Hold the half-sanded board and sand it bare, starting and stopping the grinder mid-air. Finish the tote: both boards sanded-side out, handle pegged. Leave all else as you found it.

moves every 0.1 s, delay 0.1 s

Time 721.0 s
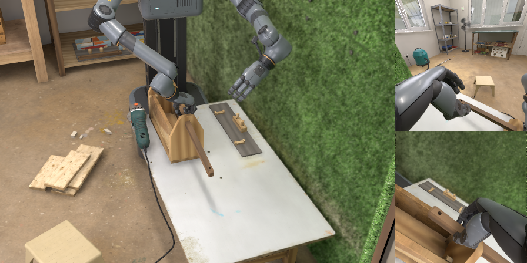C536 R496801691499599512594497534019t516526624i525562625m506561625r487539565e414702709 L544740642447583516539506592036t517480624i526427625m506427625r485426621e564702742

Rt501503499i500499499m500499499
Rt502517496i499493497m500494497r500501500
Rt503530490i499487494m500488493r500501499
Rt505538484i499482492m500483491r500500497
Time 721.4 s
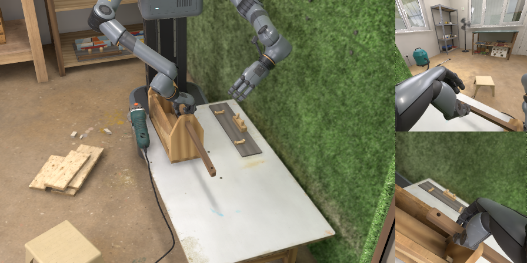C536 R496801691499599512594497534016t517526623i525559625m506559625r487539565e414702709 L544740642447583516538506592036t517480624i526427625m506427625r485426621e564702742

Rm500484491r500500497
Rt505538484m500484491r500500497
Rr500500497
hold
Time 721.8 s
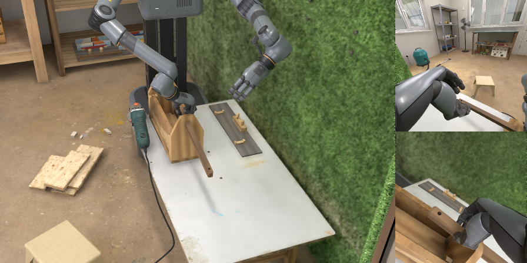C536 R497801691499599512594497535014t517527623i524558624m506557624r487540562e415702709 L545740642447583516538506592036t517480624i526427625m506427625r485426621e564702742

Rr500500497
hold
hold
hold
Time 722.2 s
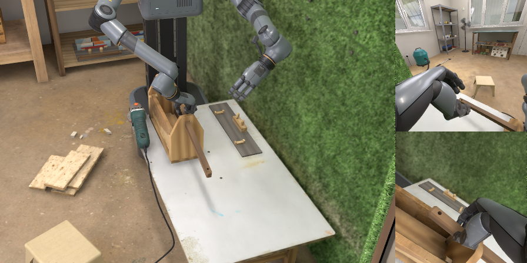C536 R497801691498599512594497535014t517527623i524558624m506557624r487540561e415702709 L545740642447583516538506592036t517480624i526427625m506427625r485426621e564702742

hold
Rr500500497
hold
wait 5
R493513500502500503500
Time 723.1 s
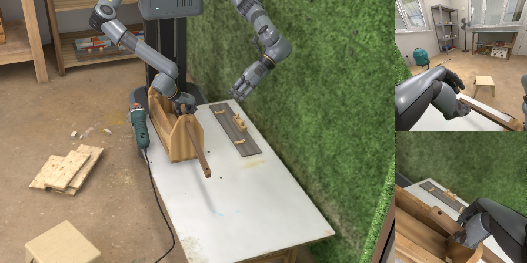C536 R497801691498599512594498535014t517527623i524558624m506557624r487540560e415701709 L545740641447583516538506592036t517480624i526427625m506427625r485426621e564702742

R493514501500499502500
R492514502499499502500
R492515502499499502500
R493514502499499501500
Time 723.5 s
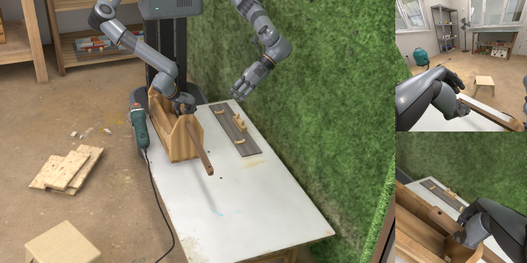C536 R496802691499600508593498537013t517528623i525558624m506557624r487540558e415701709 L545740641447583516538506592036t517480624i526427625m506427625r485426621e564702742

R493513502499499501500r500501499
R495508505
R493507511
R491507517t505536484i498482492r500502499
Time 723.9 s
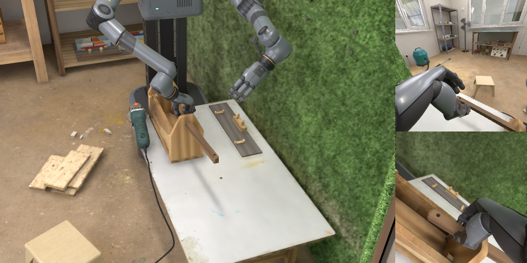C536 R495804692499600504592499539013t516528623i525558624m506558624r487541557e413701709 L545740641447583517539506592036t517480624i526427625m506427625r485426621e564702741

R490506521e496494500
R491506522
R492506521t508536484r500501500
R494506516
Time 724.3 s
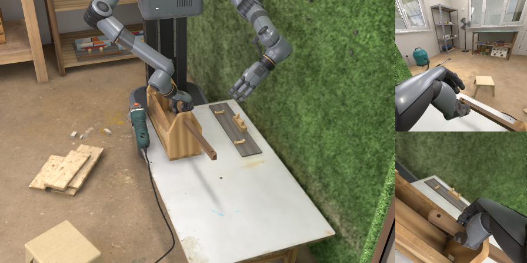C536 R493804697499600504592499538013t514528623i525558624m506558624r486542556e411697709 L545740641447583517538506592036t517480624i526427625m506427625r485426621e564702741

hold
hold
R497505506503500501500
R498505506505501502500
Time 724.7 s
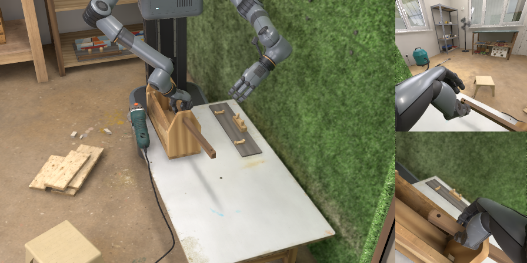C536 R492804699499600505592500538013t515528623i525558624m506558624r486543556e410696709 L545741641447583517538506592036t517480624i526427625m506427625r485426621e564702741

R498504506506502502500
R499503506506502502500t509536484
R499502505506502502500
R499502504505502502500
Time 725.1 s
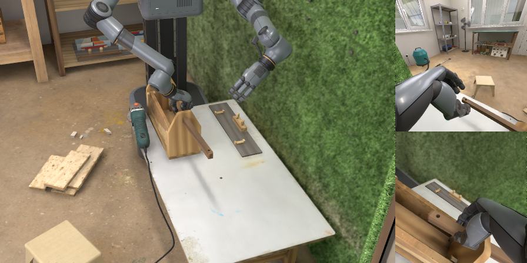C536 R492804700497599512593499536013t516528623i525559624m506558623r486543556e411698709 L545741641447583517538506592036t517480624i526427625m506427625r485426621e564702742

R497502507503502501500
R495502513
R493501516
R493501516
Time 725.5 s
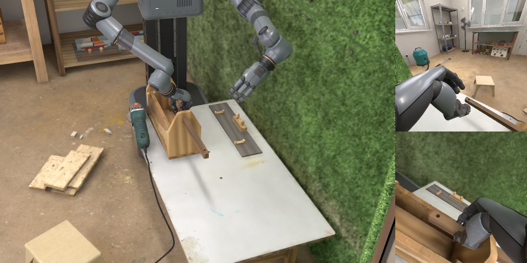C536 R491804704496599514594499534013t516528623i525559624m506558623r486543556e410698710 L545741641447583517538506592036t517480624i526427625m506427625r485426621e564702742

R494502516e497493500
R494501515e500491499
R496500510e498494500
hold
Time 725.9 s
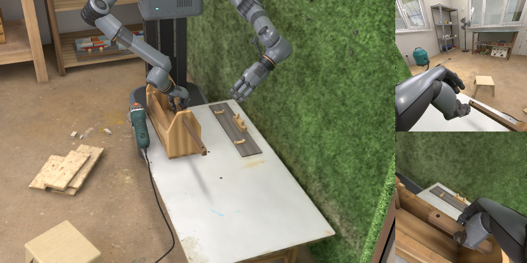C536 R489804710496599515594499534013t516528623i525559624m506558624r486543556e409695710 L545741641447583517538506592036t517480624i526427625m506427625r485426621e564702742

hold
hold
R500500500502500501500
R500498499504500501500
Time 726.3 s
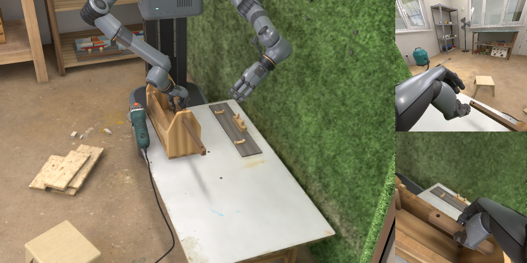C536 R489804710496599515594499534013t516528623i525559624m506558624r486543556e408694710 L545741641447583517538506592036t517480624i526427625m506427625r485426621e564702742

R500497499505499501500
R499497500504499501500
R498498506t508536484i498480491
R495500512
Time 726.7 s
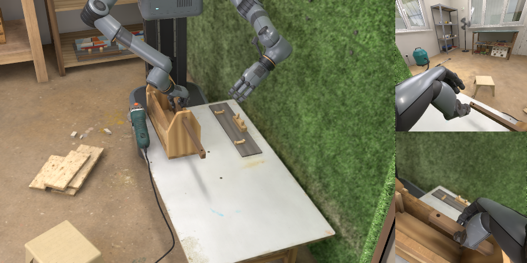C536 R489802710494598520594498535013t517528623i525559624m506558624r486543556e408696710 L545741641447583517538506592036t517480624i526427625m506427625r485426621e564702742

R494501515
R495500515501501500500
R495500514
R495500514
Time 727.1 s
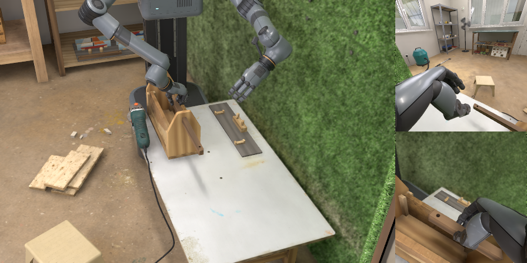C536 R486802716494598521594498535013t517528623i525559624m506558623r486543556e406695710 L545741641447583517538506592036t517480624i526427625m506427625r485426621e564702742

R497500509
hold
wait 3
R500501500
hold
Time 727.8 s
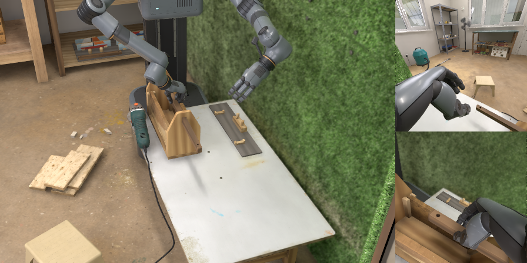C536 R485802719494598521594498535013t517528623i525559624m506558623r486543556e405693710 L545741641447583517538506592036t517480624i526427625m506427625r485426621e564702742

R499501500
hold
hold
hold
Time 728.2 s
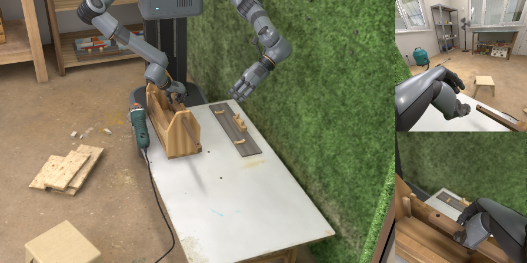C536 R485803719494598521594498535013t517528623i525559624m506558623r486543556e405694711 L545741641447583517538506592036t517480624i526427625m506427625r485426621e564702742

R498500505e500497500
R497500509501500500500e498495500
R496500511501499499500e499497500
R495500513e496498501
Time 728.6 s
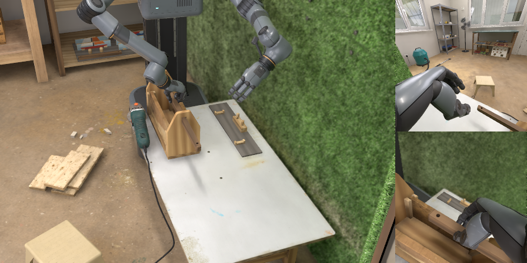C536 R484803722494598521594498535013t517528623i525559624m506558623r486543556e405693710 L545741641447583517538506592036t517480624i526427625m506427625r485426621e564701741

R493499518e497494501
R491500526e498490500
R490499529e502488499
R490500529e506488498
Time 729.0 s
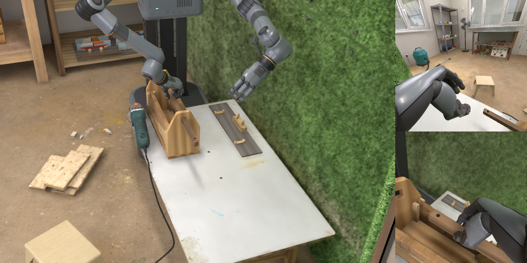C536 R481802730495598521593497536013t517528623i525559624m506558623r486543556e404690711 L545740641447583517538506592036t517480624i526427625m506427625r485426621e564702742

R491500529t506533487i498482493m500486494e511486497
R491499530t507536484i498480491m500484492e517484496
R491500531e525482494
R492500528t506533487i498481492m500485493e530483494
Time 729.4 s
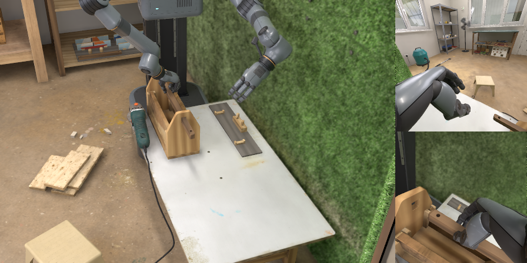C536 R477802743495598521593497536014t517528623i525559625m506558624r486543556e409683709 L545741641447583517538506592036t517480624i526427625m506427625r485426621e564702742

R494499517t507534486e520491498
R498499507t507536485i498480491m500484492e505497499
Rt506533487i498481492m500485493
Rt506534485i498480491
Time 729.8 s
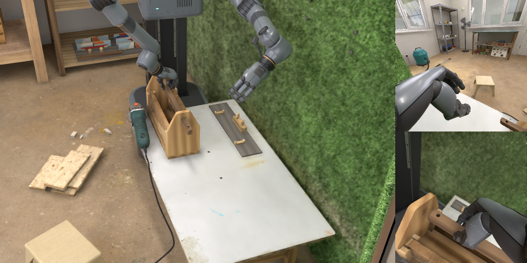C536 R475802749495598521593497536014t517528623i525559625m506558624r486543556e417678708 L545741641447583517538506592036t517480624i526427625m506427625r485426621e564702742

Rt507536485m500484492
R499500504501500500500
R497500508
R496499509
R497499509
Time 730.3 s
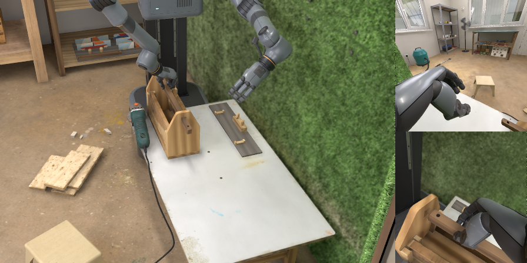C536 R474802751495597522593497536013t517528623i525559625m506558624r486543556e417679708 L545741641447583517538506592036t517480624i526427625m506427625r485426621e564702742

R497500509
R497500509
R498500508
R497500508
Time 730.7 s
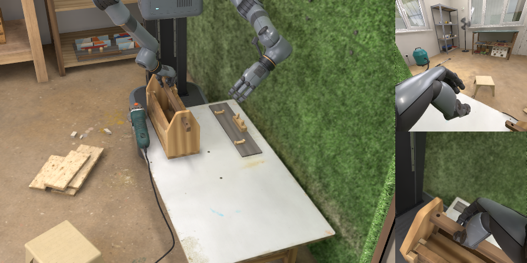C536 R473802754495597522593497536013t517528623i525559625m506558624r486543556e420677708 L545741641447583517538506592036t517480624i526427625m506427625r485426621e564702742

R497500510
R497500512
R497500512
R496500511
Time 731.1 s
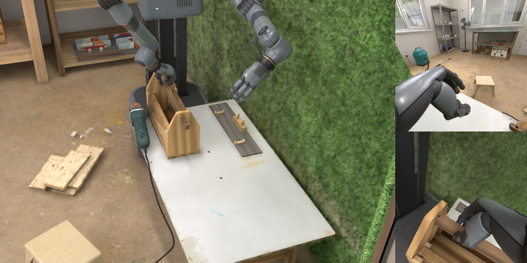C536 R472802758495597522593497536013t517528623i525559625m506558624r486543556e424677708 L545741641447583517538506592036t517480624i526427625m506427625r485426621e564702742

R496499511
R497499511
R498500507
hold
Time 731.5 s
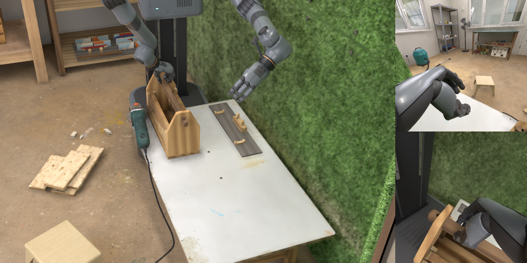C536 R470802763495597522593497536013t517528623i525559625m506558624r486543556e428677708 L545741641447583517538506592036t517480624i526427625m506427625r485426621e564702742

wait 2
Rt503519494i499489496m500492496
Rt499500500i500499500m500499500
Rt500499500i500501500m500501500
Rt500499500i500502500m500502500
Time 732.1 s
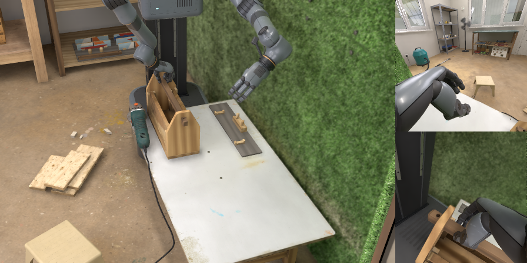C536 R470802764495597522593497536015t517527623i525559625m506558624r486543556e429677708 L545741641447583517538506592036t517480624i526427625m506427625r485426621e564702742

Rt501499500i500502500m500502500
Rt501498500i500503500m500503500
Rt500494500i501509500m500510500r500499504
Rt500493500i501511500m500512500r500499505
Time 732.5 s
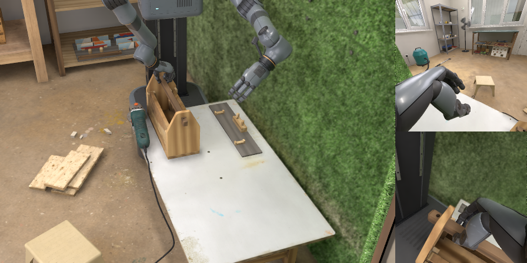C536 R470802764495597522593497536021t517524624i525562625m506562624r486543557e429677708 L545741641447583517538506592036t517480624i526427625m506427625r485426621e564702742

Rt499496500r500499505
Rt500499500r500499505
Rt500501500r500499505
Rr500499504
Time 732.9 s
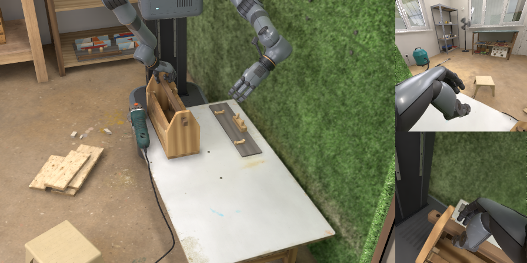C536 R470802764495597522593497536037t517519624i526573625m506573624r487541563e429677708 L545741641447583517538506592036t517480624i526427625m506427625r485426621e564702742

hold
hold
hold
Rr500500501
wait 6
R500497500 L500498500
R500491500e497492500 L500491500e500491500
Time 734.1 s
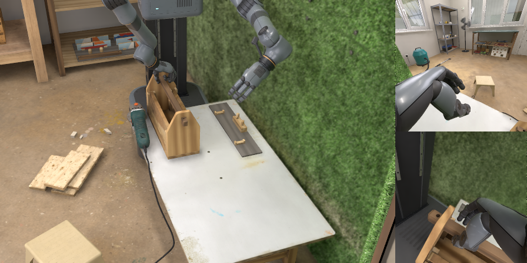C536 R470802764495597522593497536036t517520624i526573625m506573624r487541567e429677708 L545741641447583517538506592036t517480624i526427625m506427625r485426621e564702742

R500483500e497484500 L500482500e501483500
R500477500e499478500 L500476501e501480501
R499476501e500476500 L499477501e501480501
R500480500e500480500 L499481500e499479500
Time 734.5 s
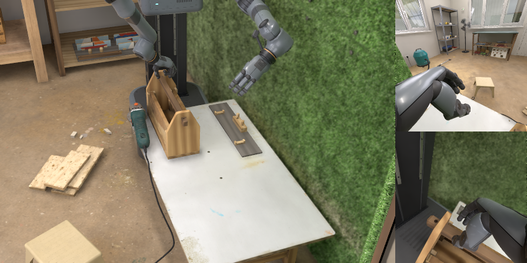C536 R470794764495597522593497536036t517520624i526573625m506573624r487541567e428671708 L545733641447583517538506592036t517480624i526427625m506427625r485426621e564696742

R500488500e501488499 L500487500e498483499
L500495500
hold
hold
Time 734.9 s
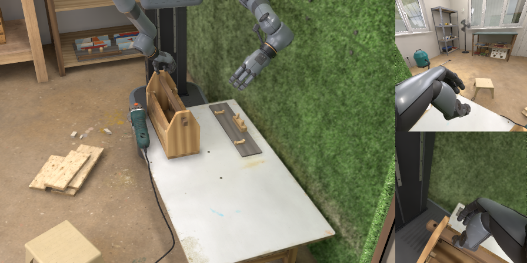C536 R470790764495597522593497536036t517520624i526573625m506573624r487541567e428665708 L544728641447583517539506592036t517480624i526427625m506427625r485426621e564689742

hold
hold
L500500500
R500499500e499499501 L500504500e500504500
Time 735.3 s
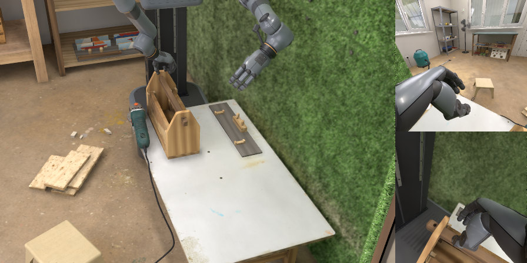C536 R470790764495597522593497536036t517520624i526573625m506573624r487541567e428665708 L545728641447583517538506592036t517480624i526427625m506427625r485426621e564690742

Re497499502 L500509500e501510500
Re496499503 L500514500e501514500
Re496499503 L500515500e500516500
Re496499504 L500515500e500516500
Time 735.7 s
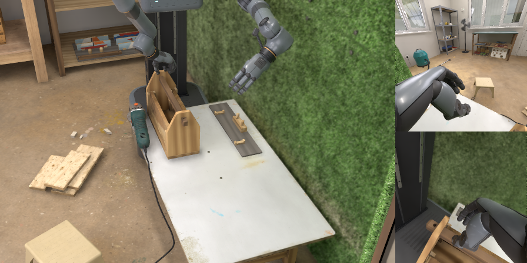C536 R470789763495597522593497536036t517520624i526573625m506573624r487541567e427665708 L545733641447583517538506592036t517480624i526427625m506427625r485426621e564693742

R500500500e496500504 L500514500e500514500
Re496501503 L500510500e500511500
L500505500e500506500
Le499502500
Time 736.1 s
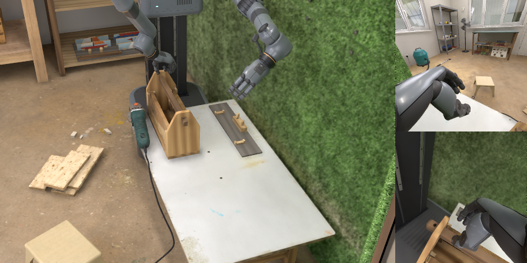C536 R470789764495597522593497536036t517520624i526573625m506573624r487541567e426665710 L544738641447583517538506592036t517480624i526427625m506427625r485426621e564699742

hold
hold
hold
R503500499500499499500t500501500i500499499m500499500
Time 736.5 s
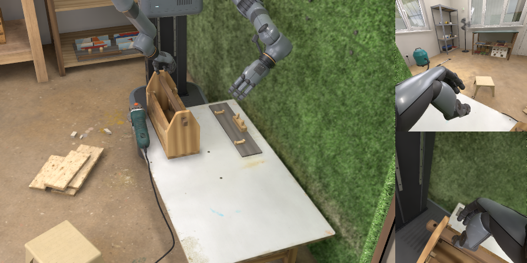C536 R470789764495597522593497536036t517520624i526573625m506573624r487541567e425665710 L545738641447583517538506592036t517480624i526427625m506427625r485426621e564700741

R520500492502497497500
R537499483505495495500
R545498479506494494500
R546498477506495493500
